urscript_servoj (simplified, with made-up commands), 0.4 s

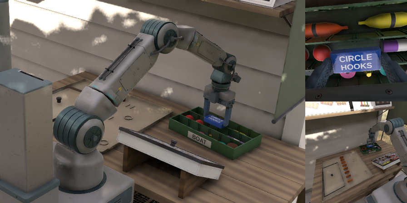R joints 6 49 -8 72 7 60 -6, 680 -116 82, -1 0 -100, -14 -99 0, 83. Torso joints 477. Base. Camera -867 -868 895, 76 51 -41, 58 -81 7
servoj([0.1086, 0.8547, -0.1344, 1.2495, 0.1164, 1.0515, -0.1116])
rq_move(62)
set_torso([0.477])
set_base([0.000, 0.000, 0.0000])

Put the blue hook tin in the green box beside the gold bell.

servoj([0.1084, 0.8711, -0.1353, 1.2509, 0.1174, 1.0325, -0.1065])
rq_move(72)
set_base([0.000, 0.000, 0.0006])
